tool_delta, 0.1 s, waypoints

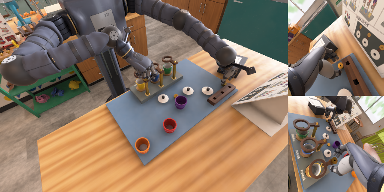R -37 424 455, 0 100 0, 96 1 -28, 37, tips 15 21 124, 24 72 126, 6 73 126, -10 41 61, -21 40 56. L 384 536 503, 0 100 0, -79 0 -61, 36, tips 15 -21 124, 24 -72 125, 6 -72 126, -10 -40 66, -21 -39 60. Base. Camera 589, -8 78 62, 99 10 0

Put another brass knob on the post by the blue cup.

R497500484500500501523t500486500i500515500m500514499r500500503l500500503 L500500509500500500499t500500499i500500500m500500500r500500500l500500500 B500500500
